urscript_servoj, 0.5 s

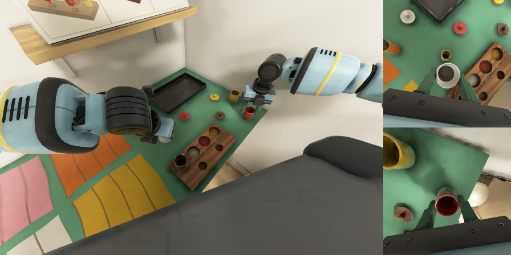R joints -61 113 79 100 88 -79 64, 496 -408 43, 0 0 -100, -52 -86 0, 47. L joints 120 21 -92 119 66 -79 69, 454 -10 119, 35 -21 -91, -51 -86 0, 47. Torso joints 368. Base. Head -19 54. Camera 197 -24 480, 55 -19 -81, -32 -95 0
servoj([-1.0626, 1.9708, 1.3840, 1.7428, 1.5319, -1.3803, 1.1211]) # right
rq_move(147) # right
servoj([2.0921, 0.3612, -1.6038, 2.0691, 1.1605, -1.3838, 1.2126]) # left
rq_move(146) # left
set_torso([0.368])
set_base([0.000, 0.000, 0.0000])
set_head([-0.3299, 0.9478])

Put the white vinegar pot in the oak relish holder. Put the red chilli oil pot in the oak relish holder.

servoj([-1.0649, 1.9716, 1.3829, 1.7419, 1.5316, -1.3778, 1.1211]) # right
rq_move(161) # right
servoj([2.0769, 0.1017, -1.6097, 2.0285, 1.1230, -1.4659, 1.4096]) # left
rq_move(161) # left
set_torso([0.369])
